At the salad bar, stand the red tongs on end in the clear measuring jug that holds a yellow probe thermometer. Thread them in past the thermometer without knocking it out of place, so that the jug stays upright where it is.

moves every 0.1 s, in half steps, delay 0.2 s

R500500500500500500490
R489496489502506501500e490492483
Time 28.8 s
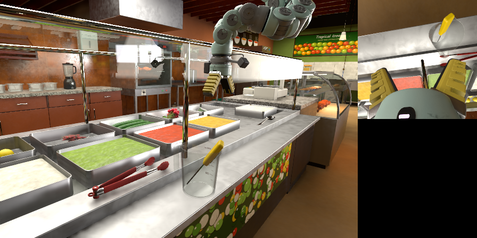C512 R536519432500600500433500425087e575464423

R471492470503514503500e473482460
R450486446503526503500e458476446
R437482425505534503500
R426474412505540505500
R424470405502544507500e439478449
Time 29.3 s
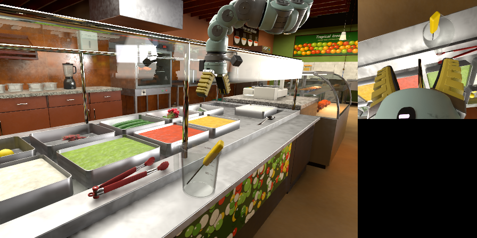C512 R528517424499600503424501435078e570461416

R424468405500546508500
R423468407497548510500
R424466412496552509500
R427466423493554511500
R435470441491552512500
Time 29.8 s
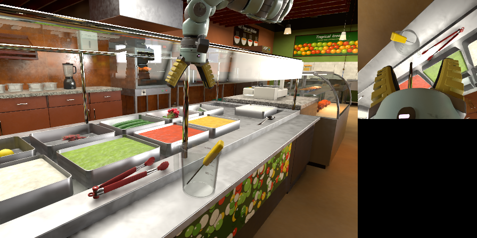C512 R508509399494600506404496471077e553455403

R442474460491548512500
R457482476491540510500
R470490490492530508500
R484496498495518505500
hold
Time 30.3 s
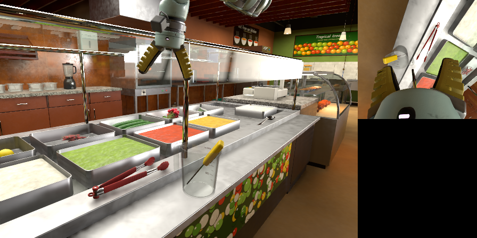C512 R492502387486599504402486513077e538449400

hold
R500500500
R500502500
R500510500
R500518500e500518500
R500528500e501532498
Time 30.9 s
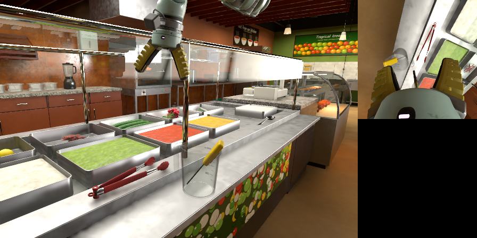C512 R491501387485599503403485518078e537449400

R502536501e502540499
R500542500e500544500
R499550498e499552502
R498558499e499558502
R500546500e499542502
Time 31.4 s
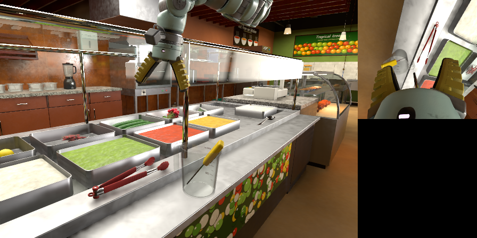C512 R491510387485599503403485518078e537457400

R500532500e502526501
R502522499498500499500e502516499
R500524500e503522497
R500526500e501526498
R500528500e501526498
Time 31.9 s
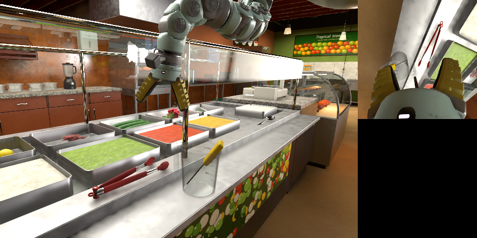C512 R491521386485599503403485518078e536468401

R498526499e501524498
R499520502e501520498
R500522500e501520496
R500536500e501534496
R500534500e499532498
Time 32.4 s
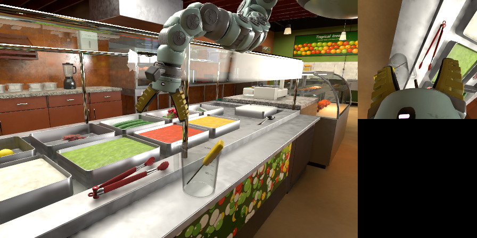C512 R491527387485599503403484518078e536475401

R498534499e500534500
R500542500e500542500
R502546501e500546500
R500546500e500546500
R500548500e499548502
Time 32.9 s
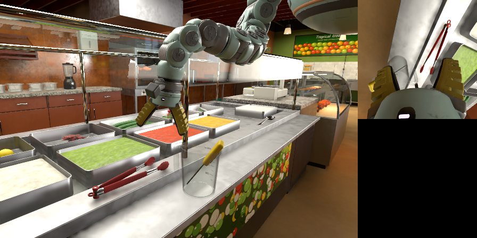C512 R491537386485599502403485518077e536484401

R500546500e500548500
R500546500e501548498
R500536500e501538498
R498532499e501530498
R500526500e501524498
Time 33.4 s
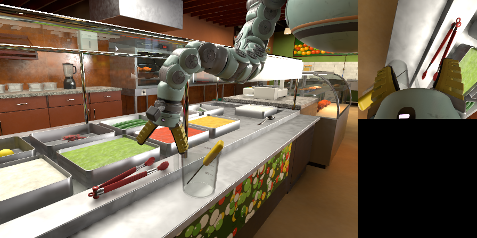C512 R491549387485599503403485518077e536497401

R500532500e501530496
R500542500e501540498
R500534500e500534500
R498520499e501520498
R500518500e501514496
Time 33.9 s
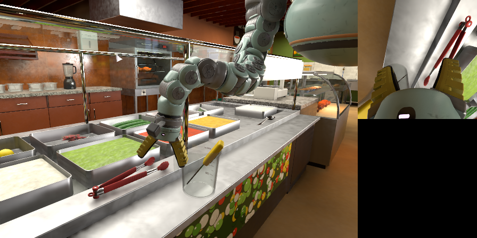C512 R491559386485599503403485518077e536506401

R500528500e501526496
R500530500e501534498
R500524500e501530496
R500514500
R500506500
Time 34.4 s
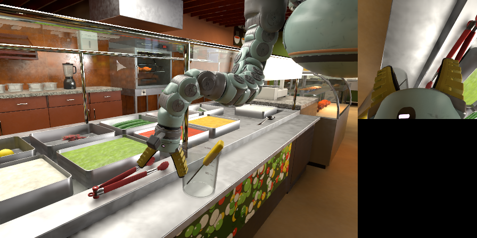C512 R491565386485599502403485518077e537513400

hold
hold
hold
hold
hold
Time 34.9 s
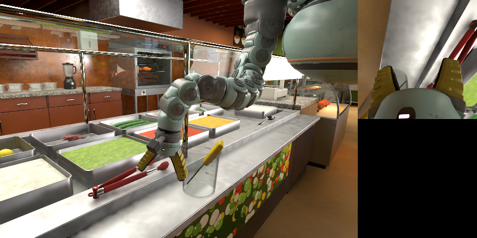C512 R491567387485599502403485518078e537514400

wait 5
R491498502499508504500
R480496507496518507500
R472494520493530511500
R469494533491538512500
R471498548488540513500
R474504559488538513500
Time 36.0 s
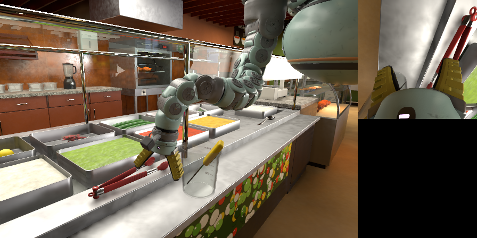C512 R487566388481598502407481530078e536515401

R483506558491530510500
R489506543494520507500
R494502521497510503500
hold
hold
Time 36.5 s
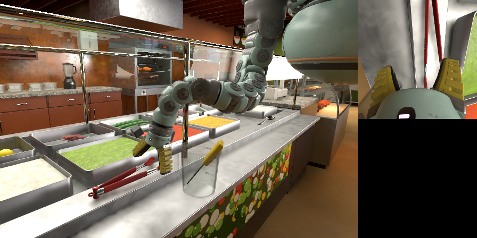C512 R481566402472596500422477558078e537518405

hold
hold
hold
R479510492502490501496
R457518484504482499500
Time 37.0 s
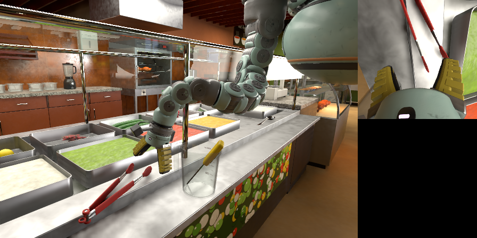C512 R481567402471596500423477560078e537518406

R441524480506474500500
R440526478506468500500
R450528485505468497500
R462524488503474497500e443494528
R471524492
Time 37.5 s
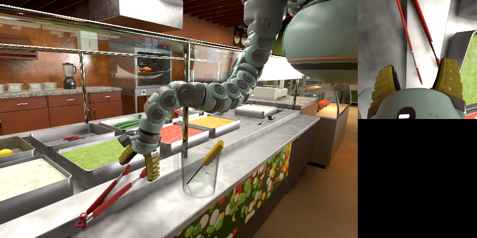C512 R471572398472596500414475544074e524518411

R479522492
R490516497
R497506497
R500502500500498500500
R499500502500498500460
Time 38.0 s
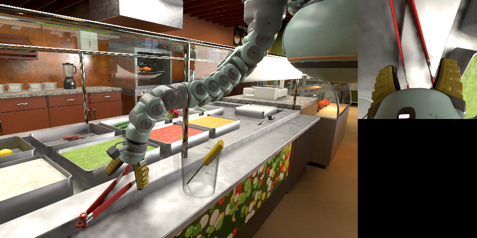C512 R464577396473596498409475533074e513517416

R499500502500500500460
R500500500500500500460
hold
hold
R496500501499500502460
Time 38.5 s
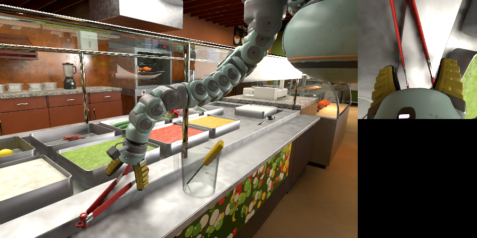C512 R464578396474596498409476532074e513517416

R491500504501502504460
R486500505501502504460
R484502506500500506460
R481502509502500507460
R498504501501500504490
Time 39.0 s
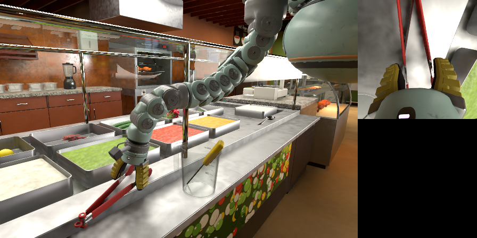C512 R466577395476597498408478532055e513516415

R501500498499500502490
R498500499499500502493
R498500499499500502493
R501502498500500500490
R500502500500500500492
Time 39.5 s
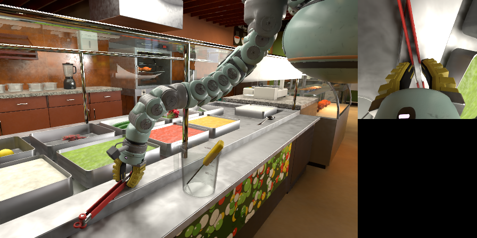C512 R464577396474596498409476532020e513517416

R496500501499500502495
hold
R502500501500500500494
R500500500500500500494
hold
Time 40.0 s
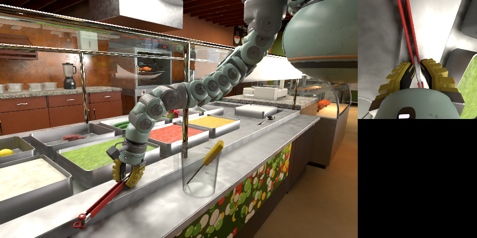C512 R464578396473596498409475532012e513517416

hold
hold
R500500500
hold
hold
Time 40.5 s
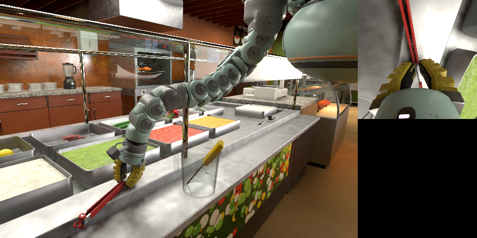C512 R464578396473596498409476532008e513517416

R520488489506498502490
R541474478511494505500
R566456468523486508500
R576434472534480513500
R578416479540476515500
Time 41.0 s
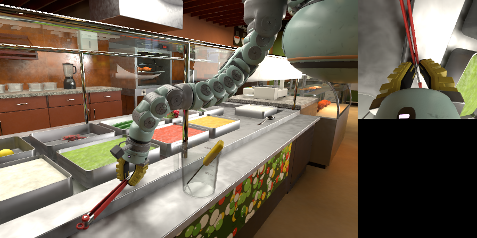C512 R468575394472596500408473529008e519518412

R577406491544476514500
R569396504546478512500e593466444
R561392510547476510500e583462454
R553390518547476510500e576464462
R549388525549478509500e566468468
